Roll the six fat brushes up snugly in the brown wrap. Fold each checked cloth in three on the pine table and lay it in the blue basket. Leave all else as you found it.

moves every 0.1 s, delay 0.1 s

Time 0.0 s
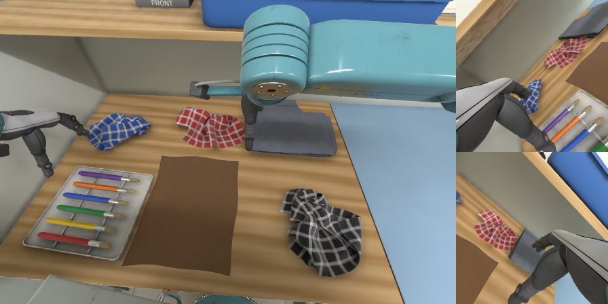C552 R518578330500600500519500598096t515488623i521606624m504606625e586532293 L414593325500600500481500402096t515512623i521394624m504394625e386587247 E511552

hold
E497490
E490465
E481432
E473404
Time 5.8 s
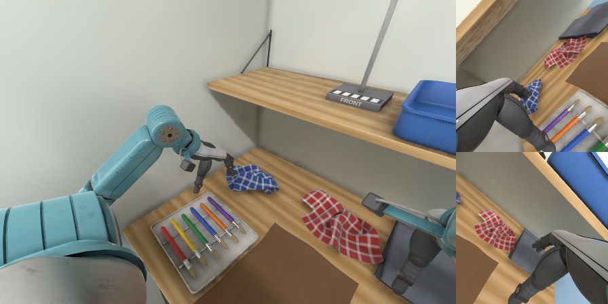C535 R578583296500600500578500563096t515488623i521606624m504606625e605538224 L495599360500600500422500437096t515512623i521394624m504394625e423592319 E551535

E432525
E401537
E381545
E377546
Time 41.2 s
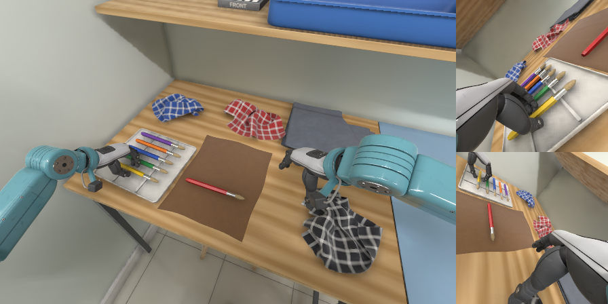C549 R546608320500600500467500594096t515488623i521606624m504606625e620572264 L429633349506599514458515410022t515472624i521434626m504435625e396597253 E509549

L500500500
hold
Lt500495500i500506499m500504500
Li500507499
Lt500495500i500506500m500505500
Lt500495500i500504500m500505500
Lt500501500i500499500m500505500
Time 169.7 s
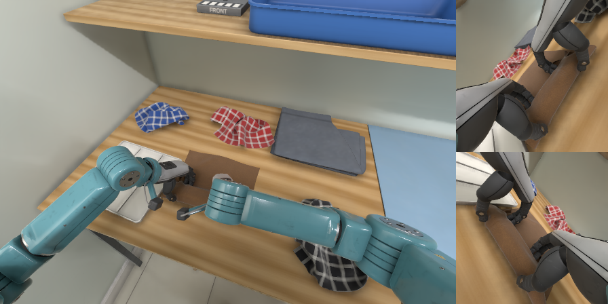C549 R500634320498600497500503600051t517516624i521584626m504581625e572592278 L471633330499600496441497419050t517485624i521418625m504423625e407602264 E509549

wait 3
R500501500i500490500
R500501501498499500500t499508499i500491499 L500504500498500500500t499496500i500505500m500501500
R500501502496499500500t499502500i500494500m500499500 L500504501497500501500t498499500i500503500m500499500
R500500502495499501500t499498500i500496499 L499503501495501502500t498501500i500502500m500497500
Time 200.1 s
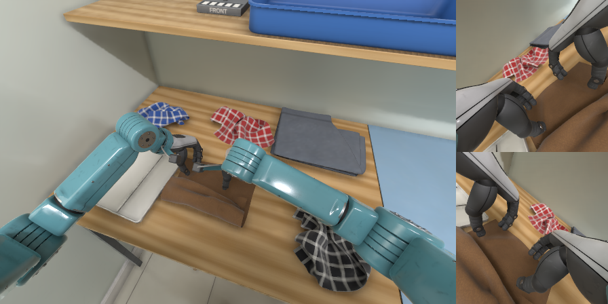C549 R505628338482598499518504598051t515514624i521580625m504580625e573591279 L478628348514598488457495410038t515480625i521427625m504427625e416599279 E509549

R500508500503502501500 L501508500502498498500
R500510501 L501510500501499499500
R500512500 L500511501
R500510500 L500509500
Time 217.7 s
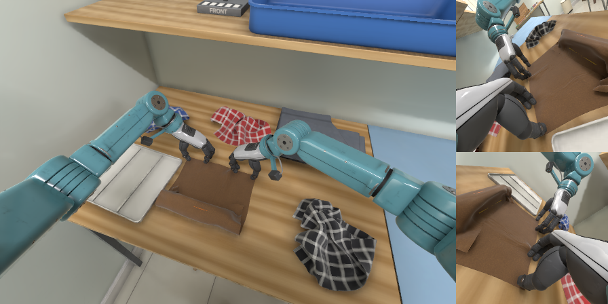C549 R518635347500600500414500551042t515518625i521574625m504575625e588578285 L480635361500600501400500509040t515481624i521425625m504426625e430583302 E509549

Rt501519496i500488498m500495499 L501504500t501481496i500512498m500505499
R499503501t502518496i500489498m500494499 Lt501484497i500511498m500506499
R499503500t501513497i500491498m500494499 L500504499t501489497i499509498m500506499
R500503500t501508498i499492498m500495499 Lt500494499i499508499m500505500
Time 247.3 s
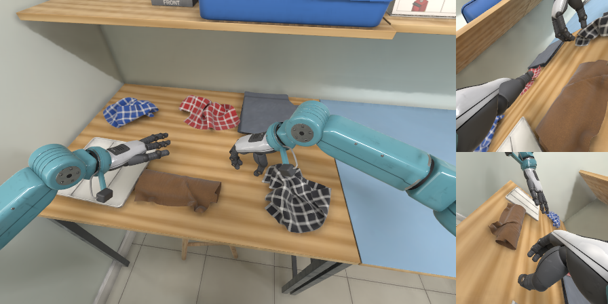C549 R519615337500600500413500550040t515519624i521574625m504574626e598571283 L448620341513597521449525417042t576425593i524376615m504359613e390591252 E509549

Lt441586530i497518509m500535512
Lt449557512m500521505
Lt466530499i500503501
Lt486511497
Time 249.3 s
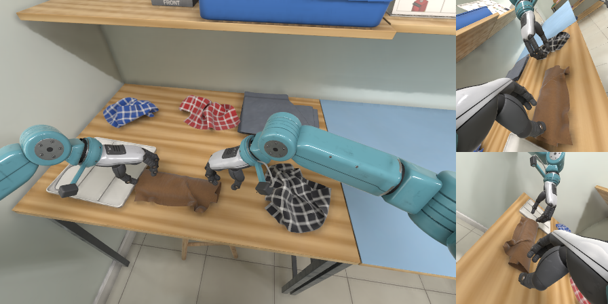C549 R502616324500600500407500536036t515522624i521572625m504573626e589574286 L447619332507600506412509453035t515477624i521429625m504426625e382577261 E509549

R487501490499497500500 L499498493498512503500t500504501i500498501
R486502490499497500500 L499499493498512503500
R487504492500497500500 L499499493497513503500
R487507493500497500500 L500501493497513503500
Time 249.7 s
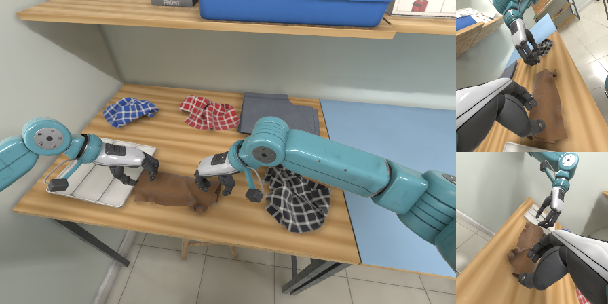C549 R495617319500600500405500531036t515522624i521572625m504573626e585575287 L447618328502600501404502472036t515478624i521428626m504427625e383576265 E509549

R487508494500498500500 L500504493498512502500
R487509494500498500500 L499508492499512501500
R488510494500498500500 L499510492500513500500
R489509495 L499510493500512500500
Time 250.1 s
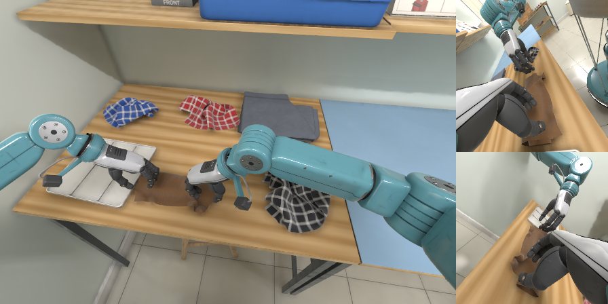C549 R491621317500600500404501528036t515522624i521572625m504573626e581577287 L446621325500600499401500488036t515479624i521428626m504427625e384577266 E509549

R490508496501499500500 L499509494500510500500
R492506497 L499507495500507500500
R495504498500499500500 L500504497500505500500
R498502499 L500502498
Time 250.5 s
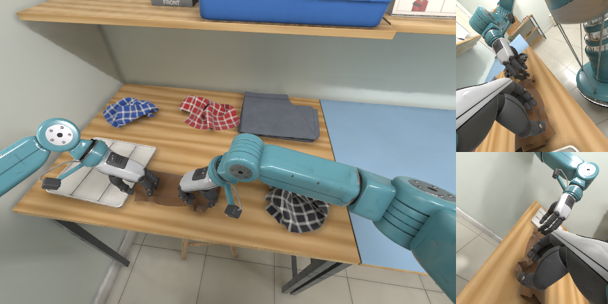C549 R486624316500600500404500527036t515522624i521572625m504573626e578578287 L446624323500600500400500502036t515479624i521428626m504427625e385578267 E509549

hold
hold
hold
R500501500 L500501500500501500500
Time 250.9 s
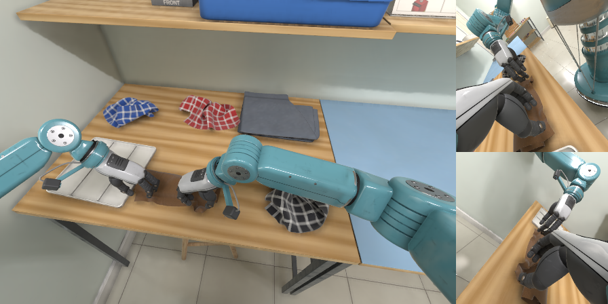C549 R486624315500600500404500527036t515522624i521572625m504573626e577578287 L446624323500600500400500503036t515479624i521428626m504427625e385578267 E509549

R500503500500499500500 L500503501500502500500
R501506501500498500500 L500505501500502500500
R501508501 L499507501500503500500
R501509501500498500500 L499509501500504500500
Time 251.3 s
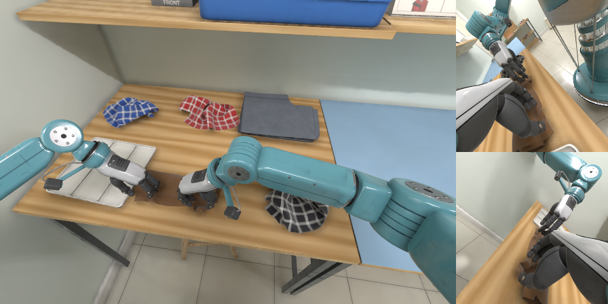C549 R487627316500600500403500525036t515522624i521572625m504573626e577579286 L446627323500600500400500507036t515479624i521428626m504427625e386579267 E509549

R500510501500498501500 L499509502500505500500
R500510501500498501500 L499510502500504500500
R500510501 L500510501500503500500
R500510500500499500500 L500510500501502501500
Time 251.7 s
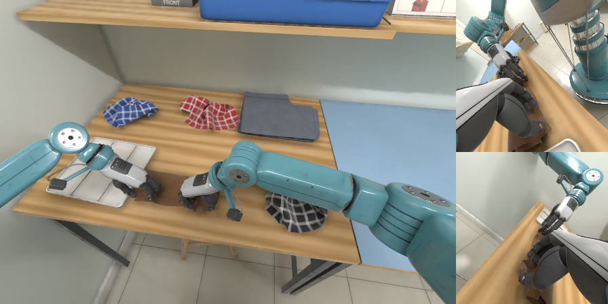C549 R487631316500600500403500522036t515522624i521572625m504573626e577581285 L445630323500600500401500512036t515479624i521428626m504427625e388582268 E509549

R500509500 L500509500
R500506500 L500507500500500500500
R500504500 L500505500
hold
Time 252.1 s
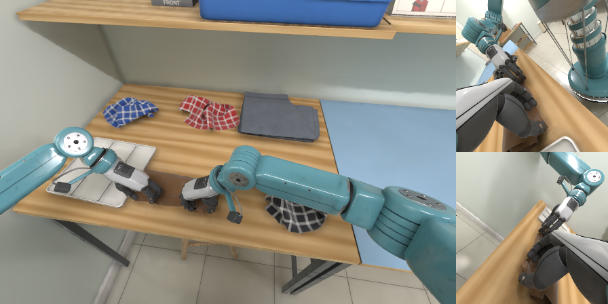C549 R487634316500600500402500522036t515522624i521572625m504573626e577582285 L445634324500600500401500513036t515479624i521428626m504427625e389583268 E509549

hold
hold
L500501500
R500502500 L500502500
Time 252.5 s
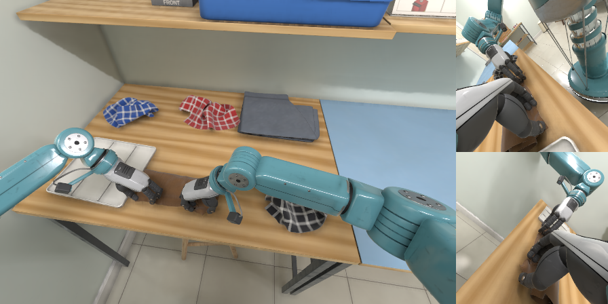C549 R487634316500600500402500522036t515522624i521572625m504573626e577582285 L445634324500600500401500513036t515479624i521428626m504427625e389583268 E509549

R500503500 L500502500
R500503500 L500502500
R500503500 L500503500
R500503500 L500503500
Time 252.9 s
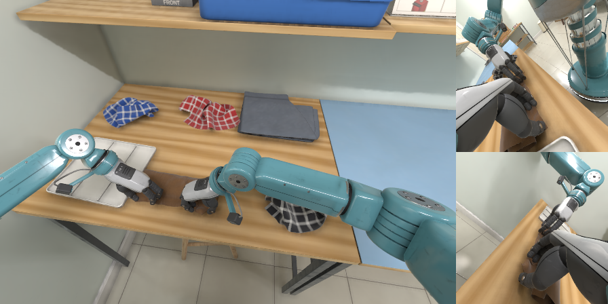C549 R486635316499600500402499522035t515522624i521572625m504572625e576583285 L445635324500600500401500513036t515479625i521429626m504427625e389583268 E509549

R500503500 L499504500
hold
R501503500 Li501499500
hold
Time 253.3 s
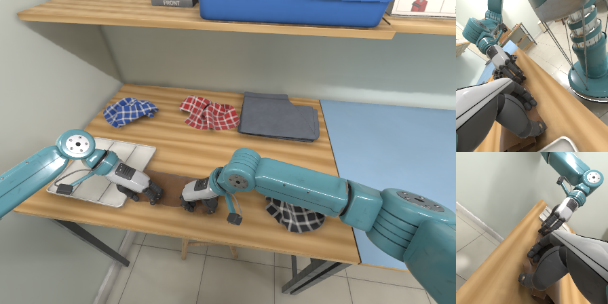C549 R486635316499600501402499522035t515522624i521572625m504572625e576583285 L445635324500600500401500513036t515479624i521428625m504427625e389583268 E509549

Rt500499501m500501500
Li500499499
hold
Li500499500
Rt500501500 L500503500t500497499
Rt500506499i500497500m500498500 Lt500490498i500505499m500503499
Rt501512497i500493499m500496499 Lt501484496i499510498m500505499
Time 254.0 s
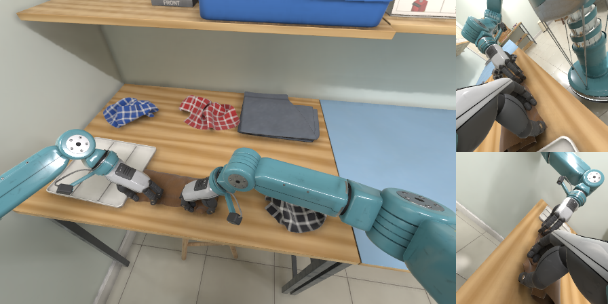C549 R486635316500600500402500522033t515524624i521571625m504572625e576583285 L446635324500600500401500513029t515473623i521429624m504429624e389583268 E509549

Rt501519495i500489497m500494498 L500502500t501484496i499511498m500505499
Rt501514496i500492498m500495499 L500502500t501488497i500508498m500505499
Rt501510498i499494499m500495500 Li500506499m500504499
Rt500503500 L500502500t500498500i500502500m500503500
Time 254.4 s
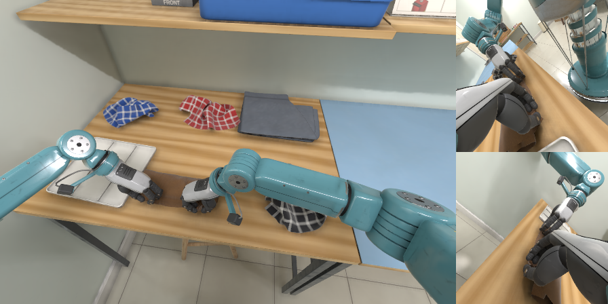C549 R486635316499600500402499522008t517541620i521561623m504566624e576583284 L446635324500600500401500513007t517459620i521440622m504434623e389584268 E509549

R500502500t500499501i500499500 L500502500t500502502i500500501m500502501
R501503500t499496502i500501501 Lt499505502i500497501
R501503500t499495502i500502501 L499503500t499506502i500497501
Rt499495502i500503501m500499501 Lt499505502i500497501m500501501
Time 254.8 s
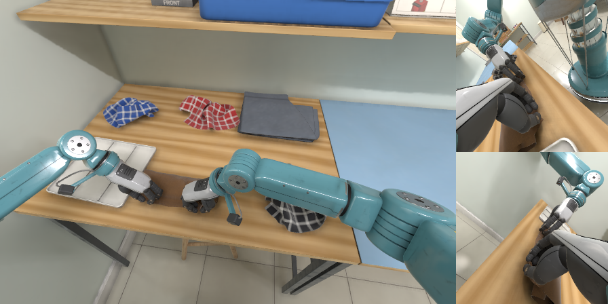C549 R486635316499600501402499522010t516538622i521561624m504565624e576583284 L446635324500600500401500513011t516463622i521439623m504435624e389584268 E509549

Rt500495502 L499503500t500505502m500500501
R501504500t500496501 Li500497501
R501504500t500494501i500502501m500500501 L499503500t500506501i500497501m500499501
Rt500494501 L500503500t499507502i500498502m500500501
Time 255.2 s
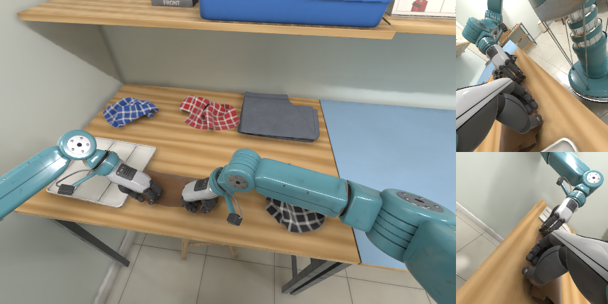C549 R486635316499600501402499522015t516534623i521564624m504565624e576583285 L446635324500600500401500513015t516466623i521437624m504435624e389584268 E509549

Rt500494502 Lt499508502i501498502
R501503500t500497502i501502501m500501501 L501503500t500504501m500499501
Rt500504500i500498500m500499500 Lt500495499i500501500m500501500
R501503500499500499500t501511497i500492498m500496499 L501503499t501487497i500505498m500504499
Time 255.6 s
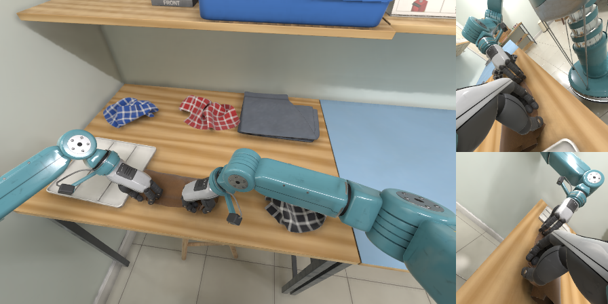C549 R486635316499600500402499522015t516534624i521563625m504565625e576583285 L446635324500600500401500513015t515467623i521438625m504436625e389584268 E509549

Rt501513495i500490497m500494498 Lt501485496i499507498
R501503500t501513495i500491497m500494498 Lt501487496i500507498m500505499
Rt500507498 Lt501492497i500505498m500505499
Rt500505499i499496499 L500502500t500496499i500503499
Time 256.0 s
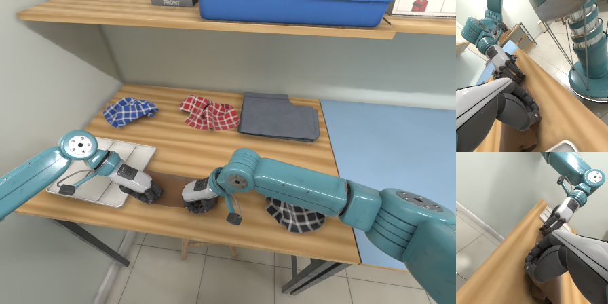C549 R486635316500600500402500521000t516544621i521557623m504561623e576583285 L447635323500600500401500513000t516455620i521444623m504438624e389584268 E509549

R501503500m500497500 L499503500t500499500i500502499
Rt500503499i500496499 Lt500501501i500501500m500502500
Rt500501500i500498500m500498500 Lt500503502i500499501
Rt500498501i500499500m500499500 Lt500505502i500498501m500501501
Rt500496502i500501501m500499501 L499503500t500505502i500498501
Rt500501500i500498500m500498500 Lt500501500i500499500
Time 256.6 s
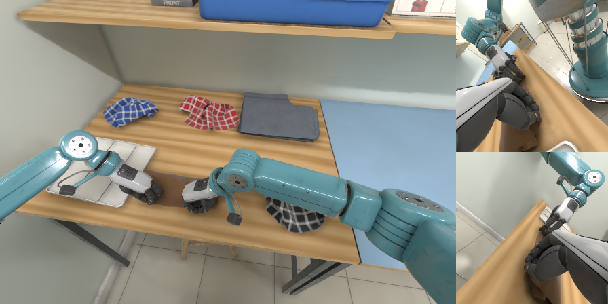C549 R486635316499600500402499521002t516542622i521557624m504560624e576583285 L447635324500600500401500513003t516459623i521443624m504439624e389584268 E509549

Rt500503499
Rt501509497i500494498m500495499 L500503500t500495498i500503499m500503499
Rt501510496i500493497 Lt501490496i499507498m500505499
Rm501495499 L500503500t501489496i499507498
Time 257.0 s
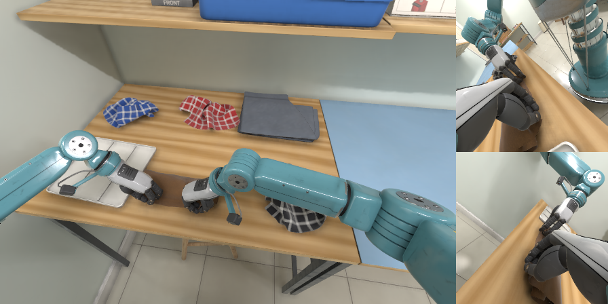C549 R486635316499600500402499521000t516545621i521555624m504559624e576583285 L447635323500600500401500513000t516456621i521445623m504441624e390584268 E509549

Rt501508497i499494498m501495499
L500503500i500506498m500504499
R502504500
Ri500493497
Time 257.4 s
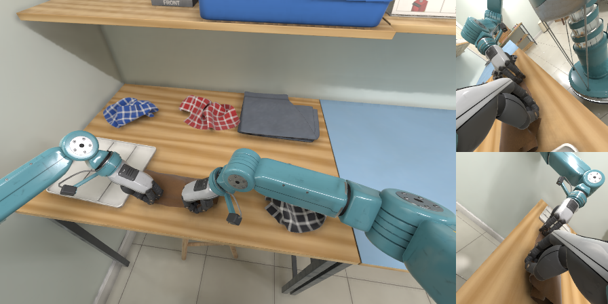C549 R486635316499600500402499521000t515546621i520555624m504558624e576583285 L448635323500600500401500513000t515454621i521445623m504443624e390584268 E509549

Rt502508497m500495498 Li500506498m500504499
Lt502492497
hold
Rm500496499 Li499507498
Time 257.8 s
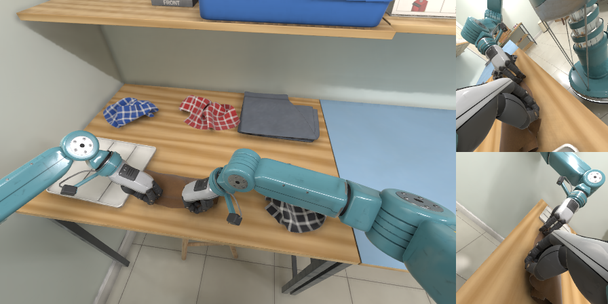C549 R486635316499600500402499521000t515546621i521555624m504557624e576583285 L448635323500600500401500513000t515454621i521446624m504446623e390584269 E509549

R501503500
Lt502492497
Ri499493498 Lt502491497i500508497m500501500
hold
Lm500502500
Ri500493497m500496499 Lt502491496
Rt502509496
Ri500492497 Lt502490496i499509497
hold
Ri499493497
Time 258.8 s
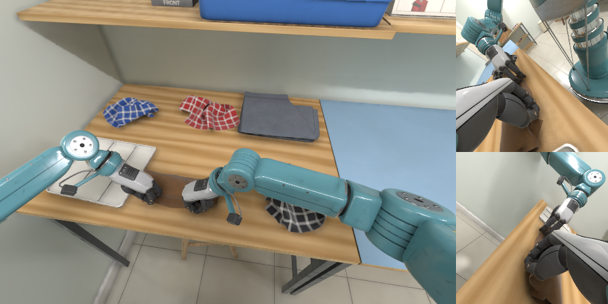C549 R486635316499600500402499521000t515546621i522554624m504556624e576583285 L448635323500600500401500513000t515453622i521446624m504447623e390584269 E509549

Rt502510496i499492497m501496499 L499503500t502489495i499510496m501502499
R501502501t502511495 L499502500t502488495m501503499
R502500501i499491496m500495498 L499499500i499511496
R502495502t502512495 L499495501500499501500
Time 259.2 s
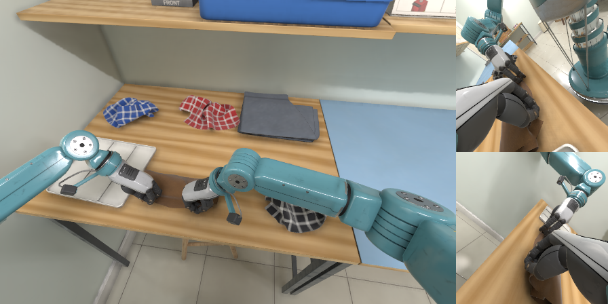C549 R487635316500600500402500522000t515546621i521554624m504556624e576583284 L447635323500600500401500513000t515453622i521446625m505447623e390584268 E509549

R501490503m500495498 L500490502500498500500t502488495
R501487503 L500486502500498500500t502487494
R501485504 L500485502500498500500
R501484505 L500485503500498500500m500503498
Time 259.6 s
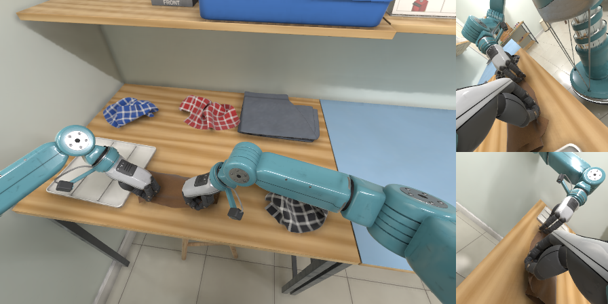C549 R487629318500600500402500522000t515546621i521554624m504556624e577580286 L447629324500600500400500509000t515453622i521446625m505447624e389582269 E509549

R500487505500501499500 L500487504t500504503i500502501m499501502
R500493503 L500493503t500503503i500503501
R500498501500500500500 L500498501t500503502i500504500m500502501
Lt501493498i500508497m500502499
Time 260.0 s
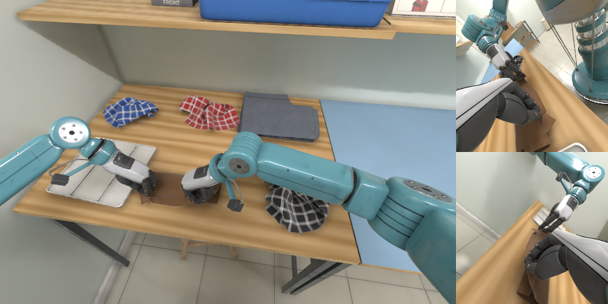C549 R487626319500600500403501522000t515546621i521554624m504556624e577579287 L447626325500600500400500509000t514457625i521447626m504448625e388581270 E509549

Li500508497m500503499
R500500500 Lt501496499i500504499m500501500
hold
Lt501497499
Lt501497499
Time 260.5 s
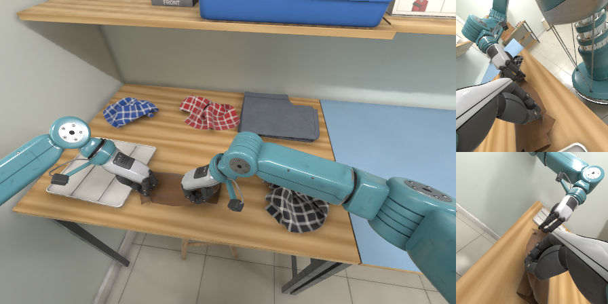C549 R487626319500600500402500522000t515546621i521554624m504556624e577579287 L447626325500600500400500509000t515457625i521448626m504449625e388581270 E509549

hold
hold
hold
Lt501497499i500503499
hold
hold
hold
Lt500497499
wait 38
Lt501498499i499502499m500500499
L501501500t500506500i500493500m500492500
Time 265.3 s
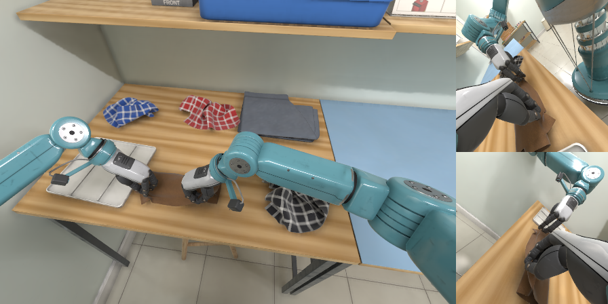C549 R487626319500600500402500522000t515546621i521554624m504556624e577579287 L447626325500600500400500509000t515458624i522448626m504449625e388581270 E509549

L503503499t500519501i501483501m500480502
L504504499500499500500t501522501i500478500m500478501
L503503499t501519499i499482499m500483499
L502502500t500511499
